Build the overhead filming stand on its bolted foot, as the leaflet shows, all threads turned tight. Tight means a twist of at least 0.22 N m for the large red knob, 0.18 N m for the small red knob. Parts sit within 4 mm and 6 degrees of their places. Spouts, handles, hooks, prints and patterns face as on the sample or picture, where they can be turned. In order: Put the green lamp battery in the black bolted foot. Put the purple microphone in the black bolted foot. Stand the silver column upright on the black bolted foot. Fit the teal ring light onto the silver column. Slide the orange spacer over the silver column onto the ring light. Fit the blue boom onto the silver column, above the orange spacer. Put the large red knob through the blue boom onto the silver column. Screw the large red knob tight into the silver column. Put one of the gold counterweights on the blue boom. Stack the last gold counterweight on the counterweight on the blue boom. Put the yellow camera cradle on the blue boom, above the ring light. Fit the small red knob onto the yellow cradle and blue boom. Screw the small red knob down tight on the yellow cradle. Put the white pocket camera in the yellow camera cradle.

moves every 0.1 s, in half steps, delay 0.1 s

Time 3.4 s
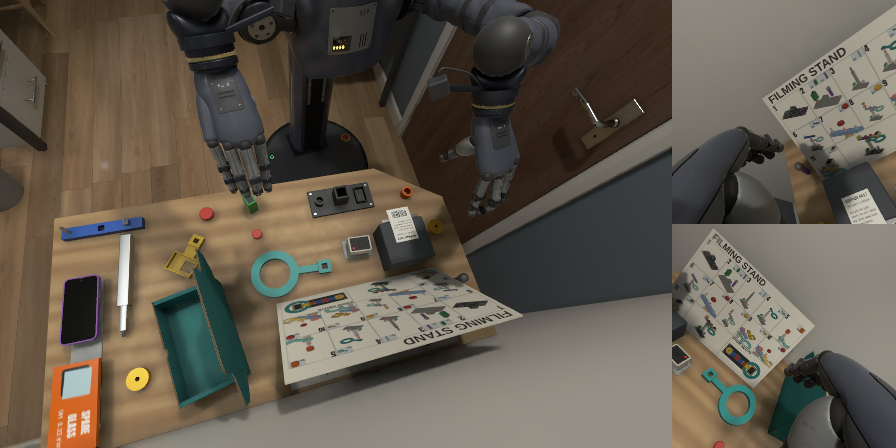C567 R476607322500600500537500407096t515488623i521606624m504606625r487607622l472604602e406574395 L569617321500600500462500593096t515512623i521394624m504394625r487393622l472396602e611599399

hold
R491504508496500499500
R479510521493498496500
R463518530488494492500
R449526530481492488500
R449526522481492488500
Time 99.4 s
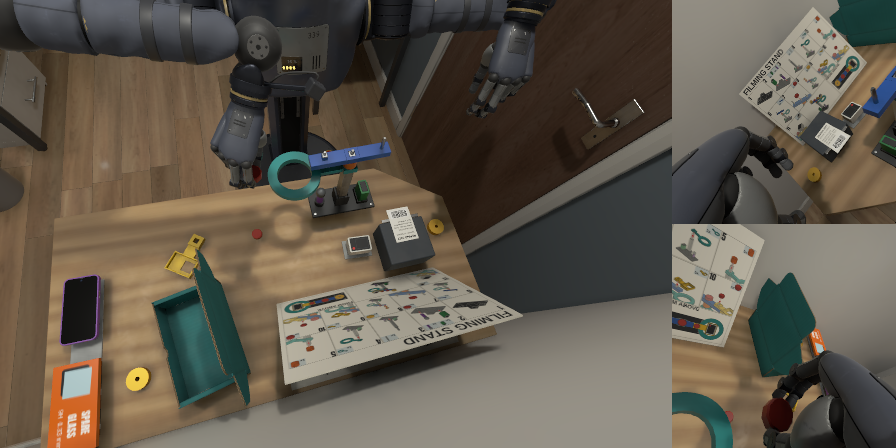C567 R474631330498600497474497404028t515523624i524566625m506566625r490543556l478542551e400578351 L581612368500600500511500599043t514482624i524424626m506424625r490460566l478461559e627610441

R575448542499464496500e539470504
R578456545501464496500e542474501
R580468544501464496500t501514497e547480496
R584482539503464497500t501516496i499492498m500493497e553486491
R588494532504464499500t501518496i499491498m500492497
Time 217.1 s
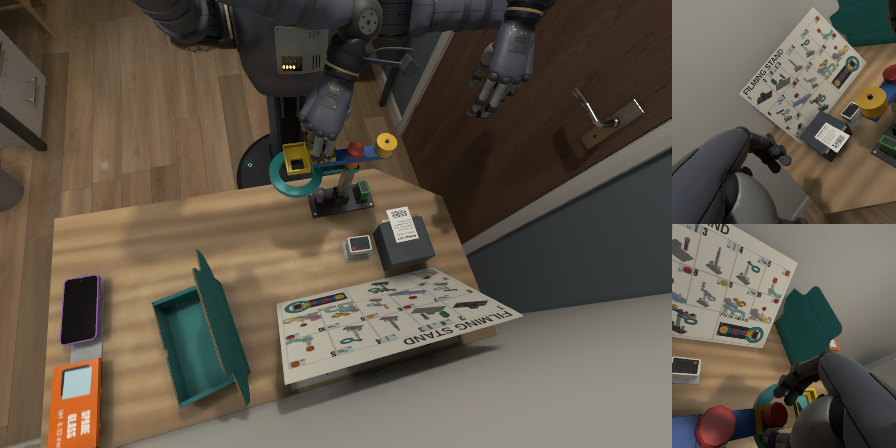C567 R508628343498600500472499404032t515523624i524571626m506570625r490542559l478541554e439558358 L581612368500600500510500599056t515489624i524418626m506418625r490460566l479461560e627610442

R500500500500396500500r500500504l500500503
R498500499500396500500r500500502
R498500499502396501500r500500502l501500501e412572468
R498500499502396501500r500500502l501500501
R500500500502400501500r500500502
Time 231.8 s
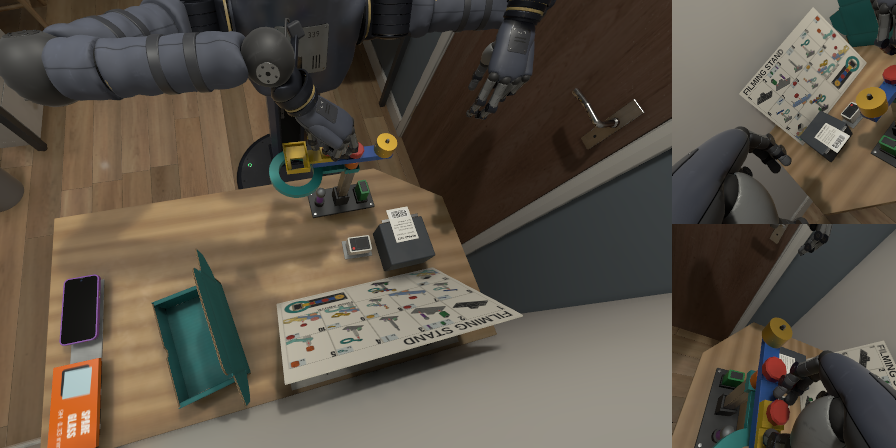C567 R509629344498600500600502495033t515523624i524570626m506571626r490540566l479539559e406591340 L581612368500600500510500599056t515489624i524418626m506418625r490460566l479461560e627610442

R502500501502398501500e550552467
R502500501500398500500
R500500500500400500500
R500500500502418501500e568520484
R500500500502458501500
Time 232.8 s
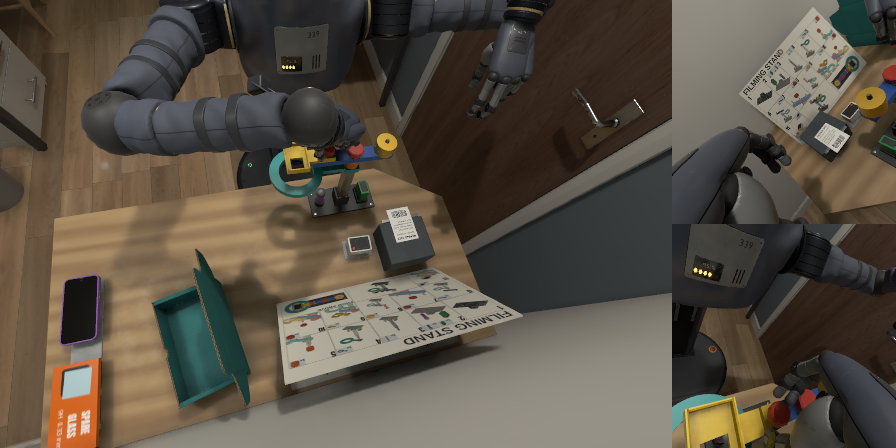C567 R509629344499600500555501584032t515523624i524570626m506571626r490540566l479539559e426606331 L581612368500600500510500599056t515489624i524418626m506418625r490460566l479461560e627610442

R497500501497504501500t500505500i499493500m500494500
Rt500505500i499493500m500494500
R498500499500502500500t500502500i500498500m500494500
R501500498500502500500t500503499i500497499m500499499
R501500498500504500500t500509497i499495498m500498498r500500499l500500499
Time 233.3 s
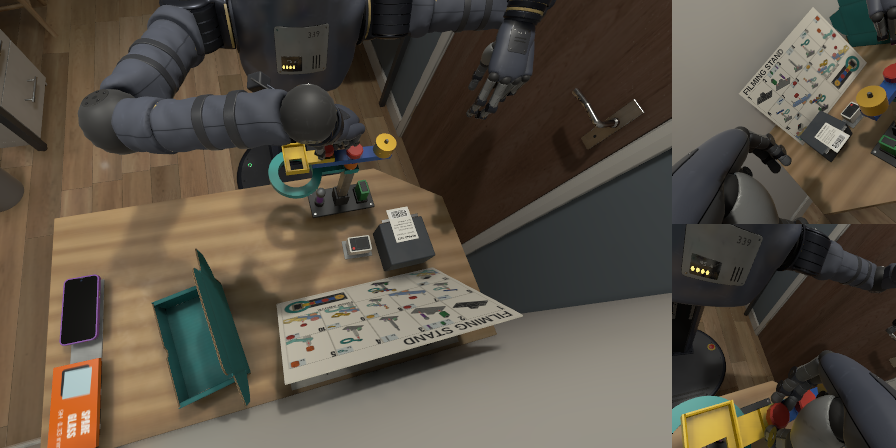C567 R509629344498600499557502582021t515527625i524563626m506563626r490540566l479539559e425605331 L581612368500600500510500599056t515489624i524418626m506418625r490460566l479461560e627610442

R500500500500510500500t501512497i499494498m500496498r500500497l501500497
R500500500500528500500m500495498
R500500500498550499500i499493498r500500497l501500497
R498500499498576499500r500500497e435474519
R498500499499598497500t502511497m500495498l500500498
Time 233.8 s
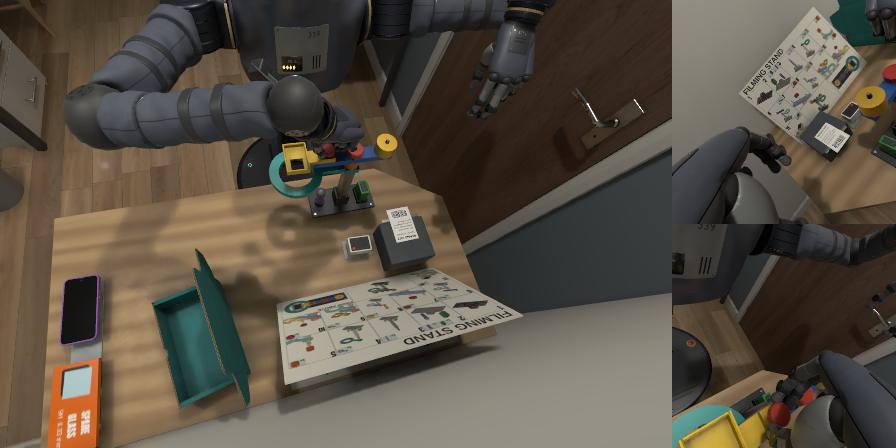C567 R509629343498600499578502563019t515529624i524562626m506564625r491540562l479539556e420604332 L581612368500600500510500599056t515489624i524418626m506418625r490460566l479461560e627610442

R497500501499604497500t502512497r499500497l500500498
R499500502499602497500t502514497i498492498m500494498l500500498e454434538
R502498501498600499500t503514496m500493498r500501497l500501498e475412545
R501498503498596499500l500501498
R499500502499596497500t503514496
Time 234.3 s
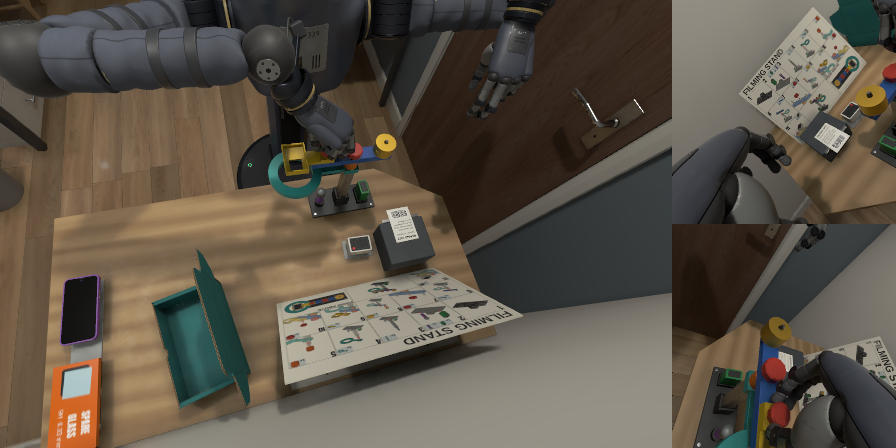C567 R509629343498600499597502474019t515529624i524562626m507564625r490540558l479540553e406588342 L581612368500600500510500599056t515489624i524418626m506418625r490460566l479461560e627610442

R500500500499600497500r499501499l500501499e543418537
R501500498498604499500
R502500501498606499500t502512496m499494497r500501499l500501499e587418538
R502498501499610497500t502513496r500502499
R500500500499612497500t502514496e608442542
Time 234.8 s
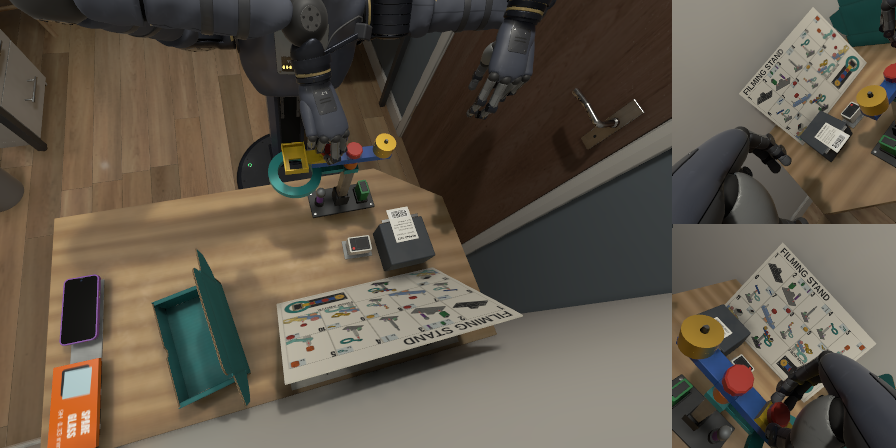C567 R509629344499600499535499406019t515529624i524562626m506563625r490542556l478542551e419567352 L581612368500600500510500599056t515489624i524418626m506418625r490460566l479461560e627610442

R500500500498610499500
R500498500500610500500i499492497
R500498500500594500500e584486526
R500498500498550499500
R500498500498514499500
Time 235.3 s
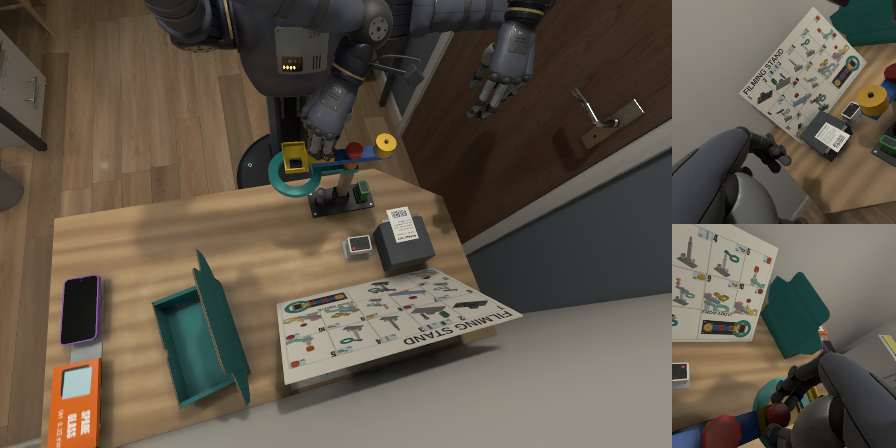C567 R509629344498600499445498417018t514529624i524562625m506563625r490543556l478542551e446557361 L582612368500600500510500599056t515489624i524418626m506418625r490460566l479461560e627610442

hold
hold
hold
hold
R497498501t505515496
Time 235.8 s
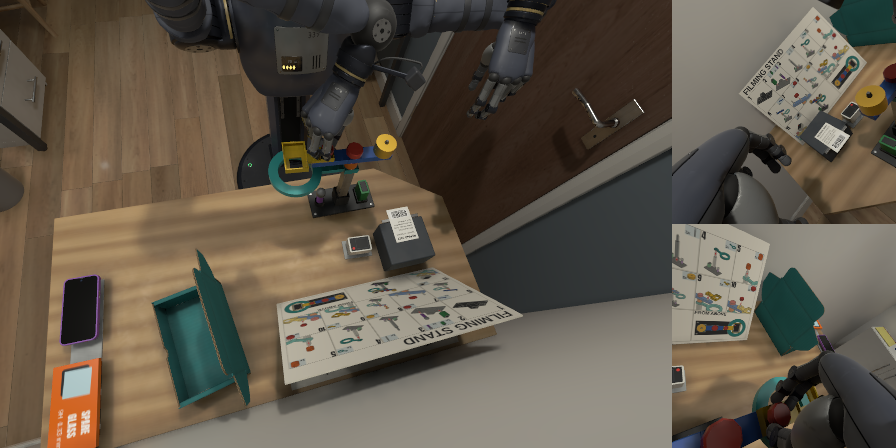C567 R509629344499600499443498418018t514529624i524562625m506563625r490543556l478542551e448557362 L581612368500600500510500599056t515489624i524418626m506418625r490460566l479461560e627610442

hold
hold
hold
R500496500500496500500t502509498i499495499m500496499
R500496500500490500500t500501500i500499500m500499500
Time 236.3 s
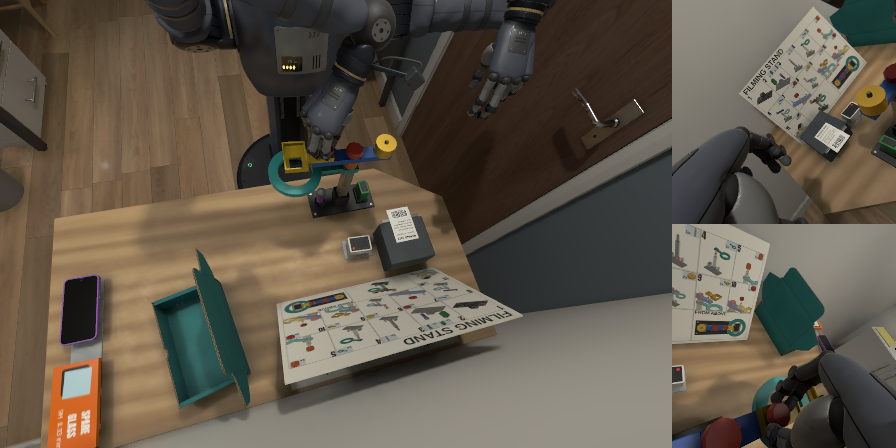C567 R509629344499600499444498417019t515529624i524562625m506563625r490543556l478542551e447557362 L581612368500600500510500599056t515489624i524418626m506418625r490460566l479461560e627610442

R498498499500476500500t500499500i500501500m500501500
R498498499502458501500t500498500i500502500m500503500
R498498499502430501500t500497500i500504500m500504500
R498500499502406501500t500495500i500507500m500506500r500499501l500499501e412522472
R497500501502396501500r500500503
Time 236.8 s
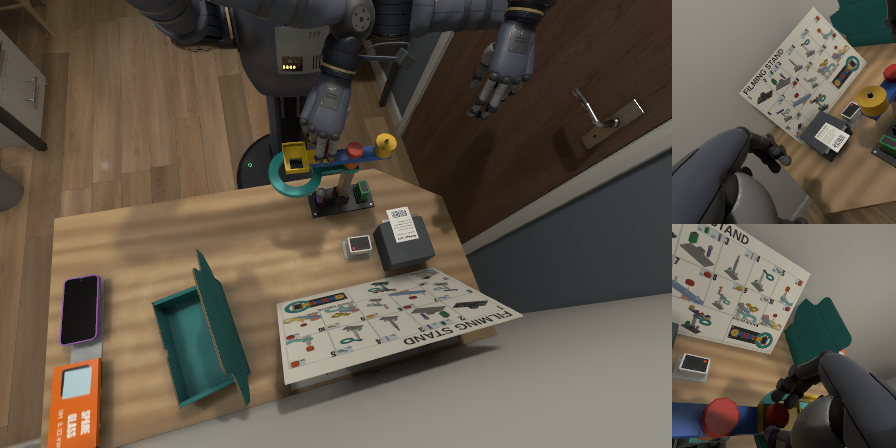C567 R509629344498600499484499401026t515525624i525566626m506567625r490543556l478542551e439558358 L582612368500600500510500599056t515489624i524418626m506418625r490460566l479461560e627610442

R499500502502394501500t500499500i499504500r500499504l501498505
R500500500502394501500r500498507l501499504e401564461
R500502500502400501500
R498500499500438500500m501500500r500499505l500500502
Rr500500502
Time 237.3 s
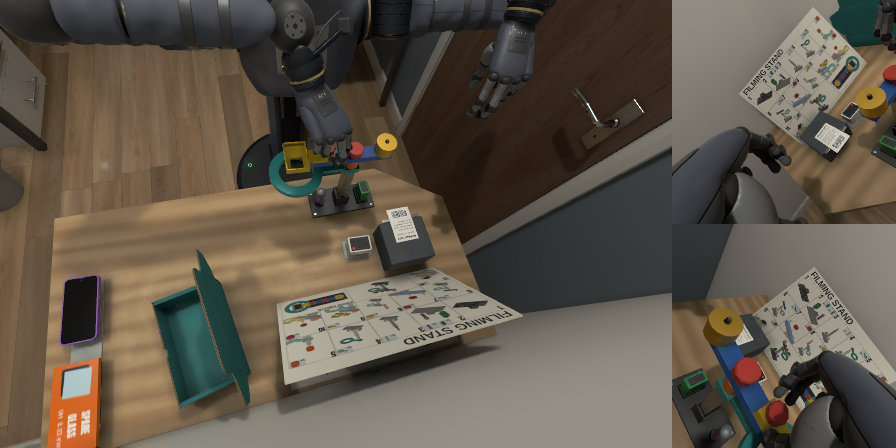C567 R509629344498600499570501429033t515523624i524571626m506571625r490540564l479540556e413572349 L581612368500600500510500599056t515489624i524418626m506418625r490460566l479461560e627610442

Rr500500502l500500502
R502500501500500500500
Rl500500502
hold
hold
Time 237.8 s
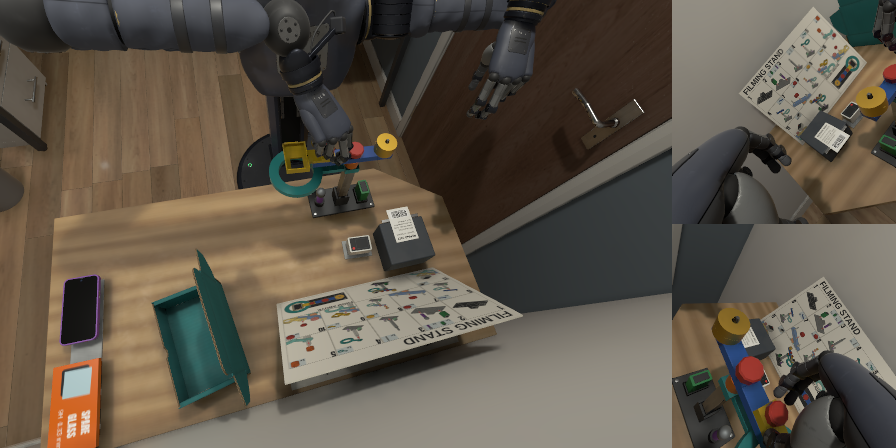C567 R509629343498600499573500431033t515523624i524571626m507571625r490540566l478540559e411575348 L581612368500600500510500599056t515489624i524418626m506418625r490460566l479461560e627610442

hold
R501500503l501499501
R499502502
hold
hold
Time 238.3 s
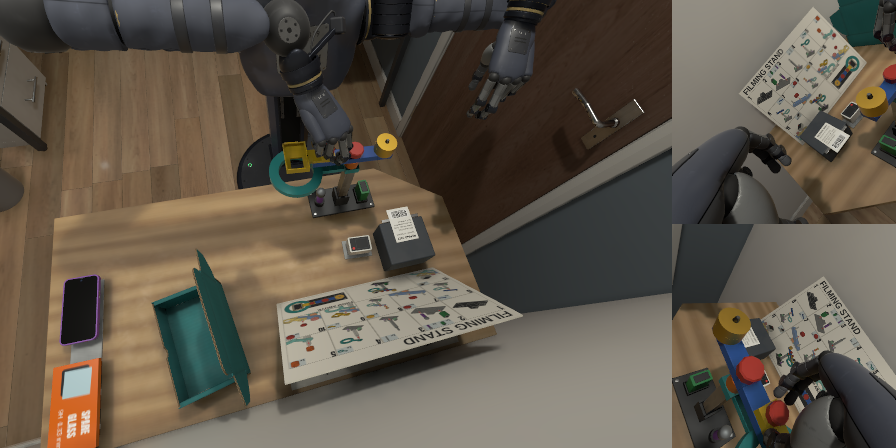C567 R509629344498600499573500431033t515523624i524571626m507571625r490540566l479539560e411575348 L581612368500600500510500599056t515489624i524418626m506418625r490460566l479461560e627610442

hold
R502500501503500499500t500504500i500494500m500495500
Rt500512500i500487500m500488500
Rt500512500i500490500m500488500
Rt500507498i499496498m499497498r500500499l500500499
Rt502517494i498493496m499495496r500500497l500500498
